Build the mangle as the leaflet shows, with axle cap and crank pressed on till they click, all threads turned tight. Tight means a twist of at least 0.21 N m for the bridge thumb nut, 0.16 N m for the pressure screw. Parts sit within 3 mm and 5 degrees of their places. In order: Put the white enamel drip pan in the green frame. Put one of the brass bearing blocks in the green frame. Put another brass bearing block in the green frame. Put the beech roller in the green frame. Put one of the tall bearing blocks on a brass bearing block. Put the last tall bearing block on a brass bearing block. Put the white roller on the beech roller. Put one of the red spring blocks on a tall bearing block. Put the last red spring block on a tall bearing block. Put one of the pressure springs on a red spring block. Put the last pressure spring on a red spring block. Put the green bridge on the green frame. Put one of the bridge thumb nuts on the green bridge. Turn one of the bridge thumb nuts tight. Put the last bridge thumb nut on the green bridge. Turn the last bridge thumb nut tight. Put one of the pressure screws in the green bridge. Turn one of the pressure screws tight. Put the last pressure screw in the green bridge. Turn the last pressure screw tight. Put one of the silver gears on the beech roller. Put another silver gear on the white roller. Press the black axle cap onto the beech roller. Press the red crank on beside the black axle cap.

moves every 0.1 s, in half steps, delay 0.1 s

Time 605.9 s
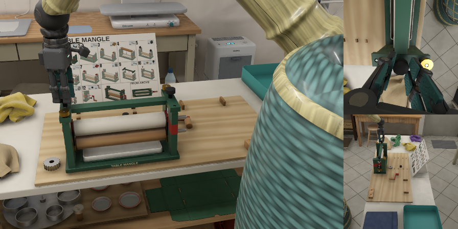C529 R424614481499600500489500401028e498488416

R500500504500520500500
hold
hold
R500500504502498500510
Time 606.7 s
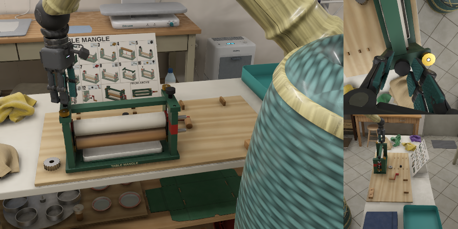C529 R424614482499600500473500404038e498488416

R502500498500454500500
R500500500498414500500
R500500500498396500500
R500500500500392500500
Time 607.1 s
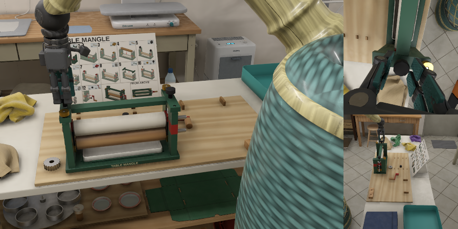C529 R424614482499600500517500401038e501485423

R500500498500392500500e539494576
R500498498498392500500
R500500500498394500500
R500500500500394500500
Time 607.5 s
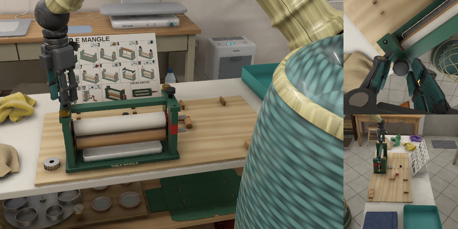C529 R424614482500600499583500445038e510484439

R500500498500392500500e535510574
R500500498500392500500
R502500500498392500500
R502500500498394498500e533524571
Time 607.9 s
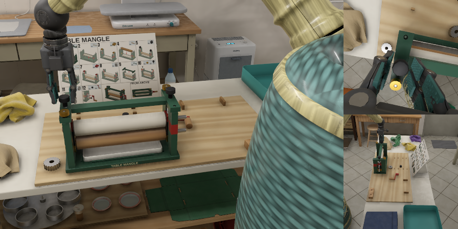C529 R424614482500600500597500524038e517486454

R500500498500394500500
R500502498500392500500
R500500498498394500500e528534563
R500500498498394500500
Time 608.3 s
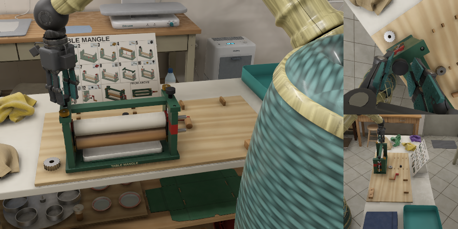C529 R424614482501600500549500587038e524491468

R500500500500394500500e525538559
R500500498500392500500
R500500498498392500500
R500500498498394500500
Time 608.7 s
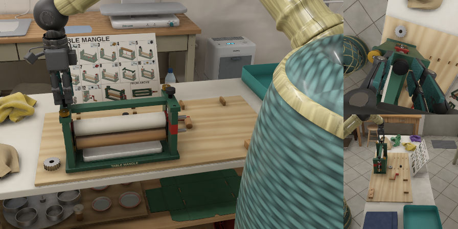C529 R424614482500600500471500596038e529499481

R500500500500394500500e517540544
R500502498500392500500
R500502498498392500500
R500500498498394500500e514540535
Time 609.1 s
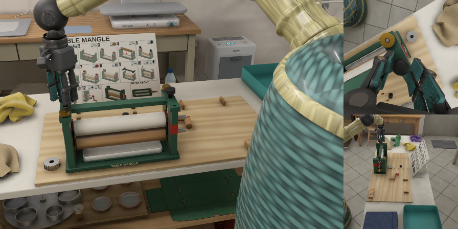C529 R424614482500600501410500544038e533508490

R500498498500392500500
R500500500500392500500
R498500498498392500500e512538529
R500500498498394500500
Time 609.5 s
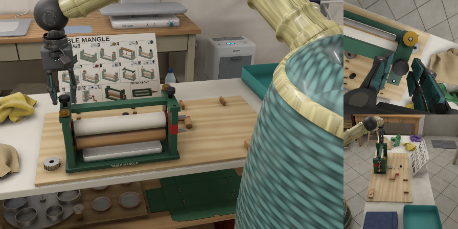C529 R424614482500600501406500465038e536515497

R500500500500394500500e509536523
R500500500500400500500
R500500498498438500500
R500498498500478500500
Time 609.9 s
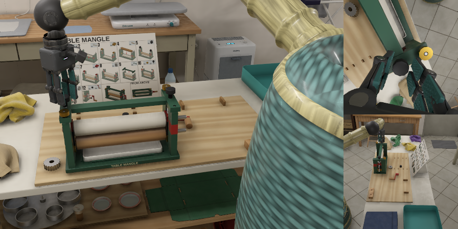C529 R424614482500600500455500411038e538523502

hold
R500500498500500500479
hold
hold
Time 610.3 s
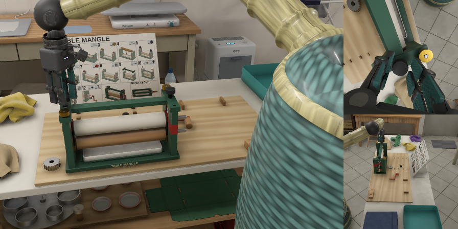C529 R424614482500600500459500409030e538524502

hold
R500500498500508500500
R500500498500544500500e499488494
R500500498500584500500
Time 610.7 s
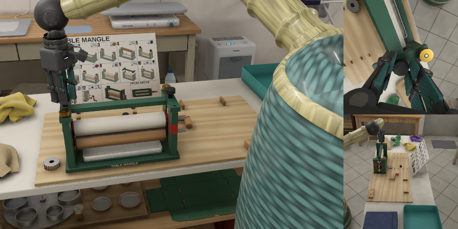C529 R424614482500600500453500412028e538523502

R500500498500602500500e494472483
R500500498502604500500
R500500498502606500500e491468477
R500500500502606500500
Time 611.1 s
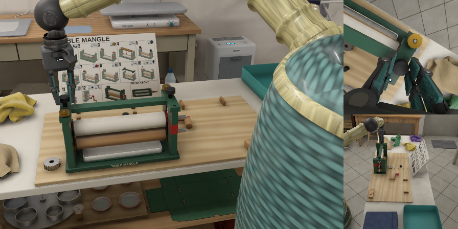C529 R424614482500600500405500468028e536517498

R500500500502606500500
R500500500502608500500e486462467
R500500500502610498500
R500500500502612498500
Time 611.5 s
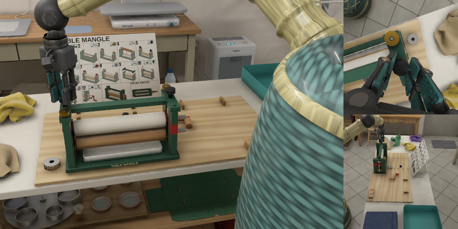C529 R424614482500600500412500547028e534510493

R500500500502610498500e481460458
R500500500502610498500
R502500500502610498500e478462452
R502500500502610498500
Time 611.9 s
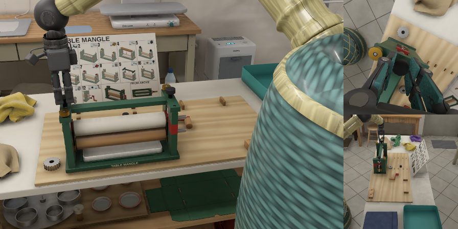C529 R424614482500600500476500597028e530501484

R502500500502610498500
R502500500502610498500e473466441
R502500500502610498500
R502500502502610498500
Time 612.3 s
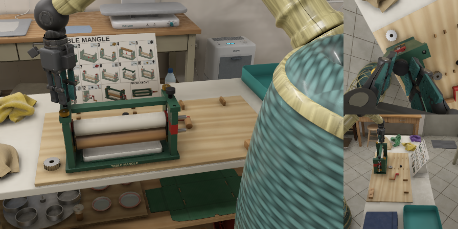C529 R424614482500600499556501583028e525493472

R502500502502610498500e468472433
R502500502502610498500
R502500502502610498500
R502498502502610498500e463484426
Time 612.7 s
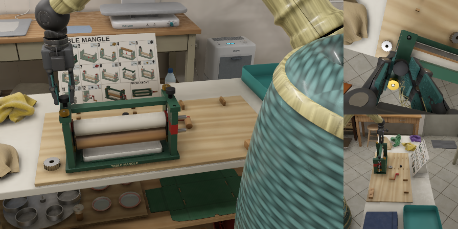C529 R424614482499600499599501514028e519487458

R500498502502610498500
R500498502502610498500
R500498502502610498500e458496420
R500498502502610498500
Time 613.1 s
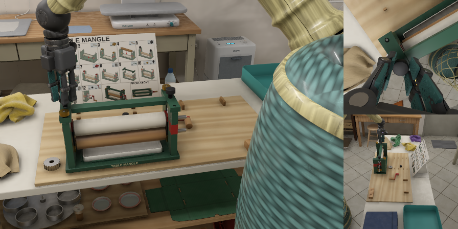C529 R424614482499600499583500445028e511484442

R500498504502610498500
R500498504502612496500e457512423
R500498504502612496500
R500498504502608498510
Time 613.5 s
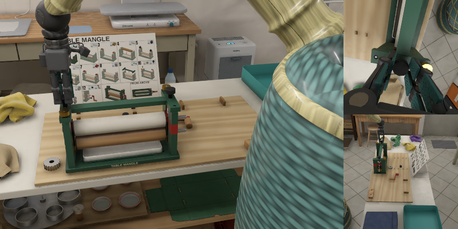C529 R424614481499600499504499400028e503485426

R500496504502576500500
R500498502502532500500
hold
hold
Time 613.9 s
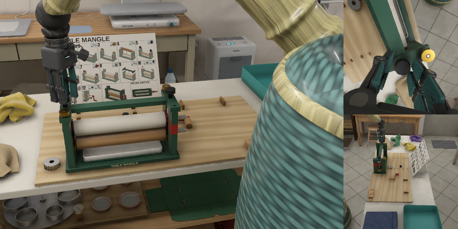C529 R424614482499600500460499408038e497488415

hold
hold
R500500498500454498500
R500502498500408498500e534482562
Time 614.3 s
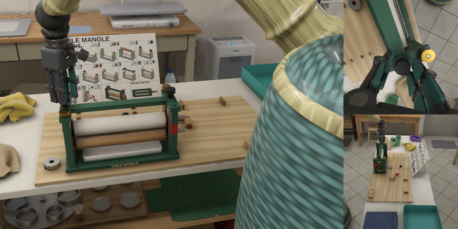C529 R424614482499600500464500407038e497488415

R502500502500392500500
R502500500498390500500
R500500498498390500500
R498500498498390500500
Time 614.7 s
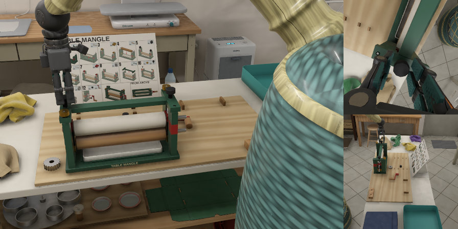C529 R424614482500600500544500410038e505485429

R500500500498390500500e540500578
R502500500498390500500
R502500498500390500500e537510576
R500500498500390500500
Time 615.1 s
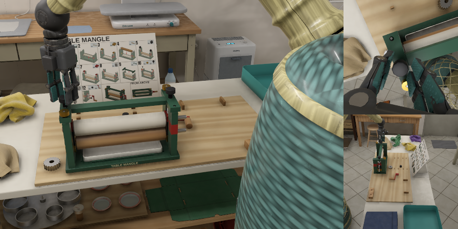C529 R424614482500600499596500472038e513484445

R500500498498390500500
R500500500498390500500
R500500500498390500500e533528571
R500500498500390500500
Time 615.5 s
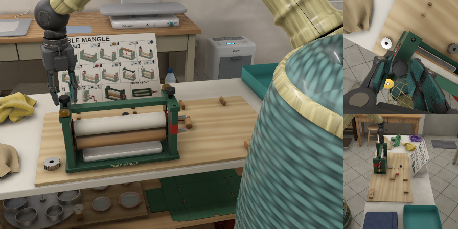C529 R424614482500600500585500553038e520488461

R500500498500390500500e530532565
R500500498500390500500
R500500500498390500500
R500502498498390500500e523540556
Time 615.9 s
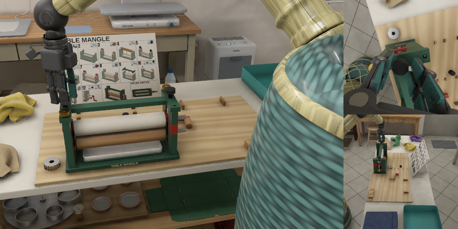C529 R424614482500600500518500598038e527495475

R500502498498390500500
R500500498500390500500e520542548
R500498498500392500500
R500500498498392500500
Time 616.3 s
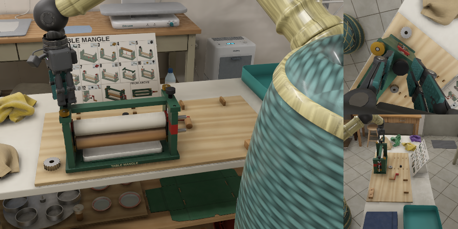C529 R424614482500600501439500579038e531504486

R500500500498390500500e515540539
R500502500500390500500
R500500498500392500500e512540533
R500500498498394500500
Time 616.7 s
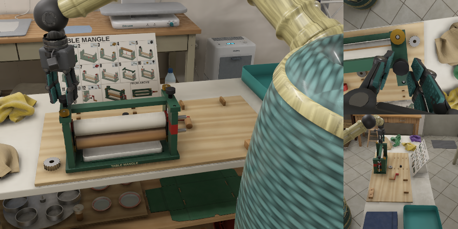C529 R424614482500600501402500519038e535512494

R500500498498394500500
R500500500500396500500e509534523
R500500498500396500500
R500500498498396500500
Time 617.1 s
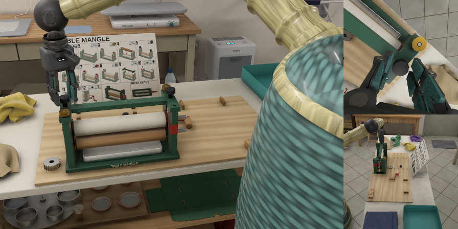C529 R424614482500600501424500435038e537520500

R500500498498426500500e506524515
R500500500500470500500
hold
R500498498500500500479
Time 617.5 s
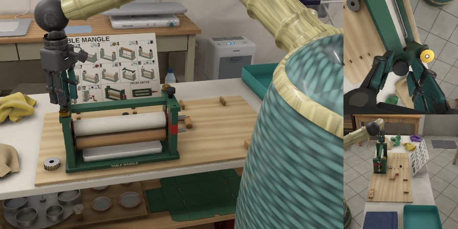C529 R424614482500600500459500409038e538525503

hold
R500500498
hold
R500500498500502500500
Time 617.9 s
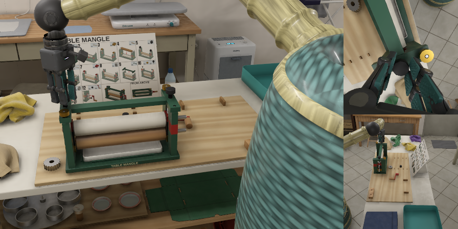C529 R424614482500600500459500409028e538525503

R500500498500532500500
R500500498500574500500e497480488
R500500498502598500500
R500500498502604500500e493468479
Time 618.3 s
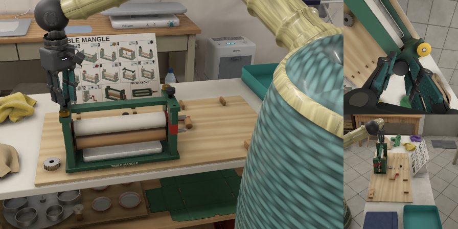C529 R424614482500600500429500430028e537522502

R500500498502606500500
R500500500502606500500
R500500500502606500500e489466473
R500500500502608498500
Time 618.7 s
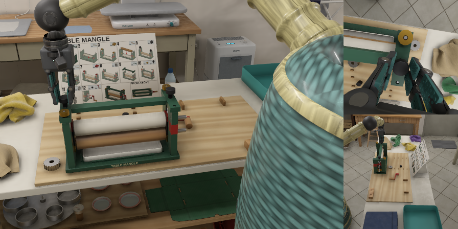C529 R424614482499600500400499502028e536515496

R500500500502610498500
R500500500502610498500e484460464
R500500500502610498500
R500500500502612498500e481462458
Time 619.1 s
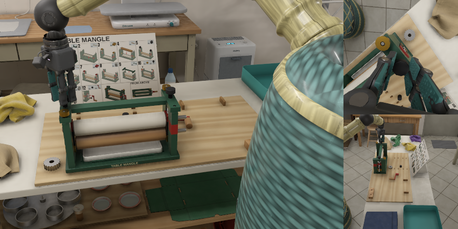C529 R424614482500600500434500575028e533507490

R500500500502610498500
R502500500502610498500
R502500500502610498500e475462447
R502500500502610498500
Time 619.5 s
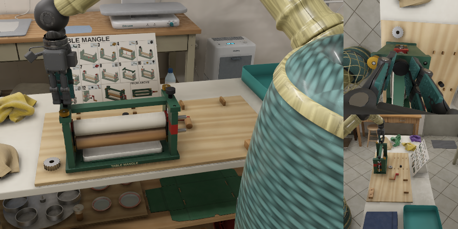C529 R424614482500600500512500599028e529498480

R502500500502610498500
R502500500502610498500e470470437
R502500500502610498500
R502500502502610498500
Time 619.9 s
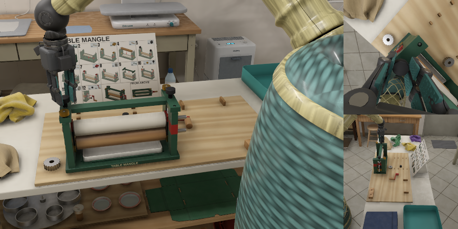C529 R424614482500600499581501558028e523491467

R502500502502610498500
R502500502502610498500e465480430
R502500502502610498500
R502500502502610498500
